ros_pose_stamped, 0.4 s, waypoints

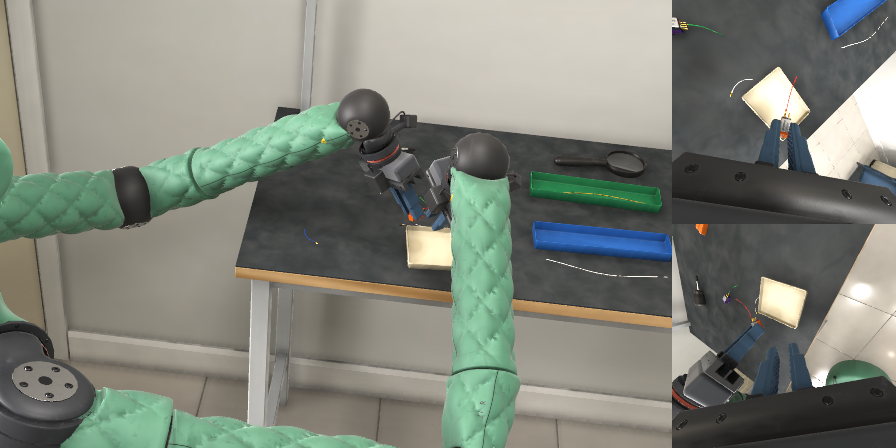R 855 -140 994, 16 46 -87, -17 -86 -48, 14. L 890 -52 940, 34 -36 -87, -7 -93 35, 11. Camera -265 -1127 2112, 53 59 -61, 77 -63 7
right_pose: {position: {x: 0.8549, y: -0.1400, z: 0.9941}, orientation: {x: -0.962, y: 0.104, z: -0.055, w: 0.246}}
right_gripper: {position: 0.0141}
left_pose: {position: {x: 0.8901, y: -0.0520, z: 0.9398}, orientation: {x: 0.967, y: -0.003, z: 0.175, w: 0.183}}
left_gripper: {position: 0.0110}

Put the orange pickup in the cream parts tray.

right_pose: {position: {x: 0.8045, y: -0.2290, z: 1.0050}, orientation: {x: -0.967, y: 0.202, z: -0.137, w: 0.074}}
left_pose: {position: {x: 0.9047, y: -0.0745, z: 0.9085}, orientation: {x: 0.984, y: -0.047, z: 0.172, w: 0.008}}
left_gripper: {position: 0.0005}
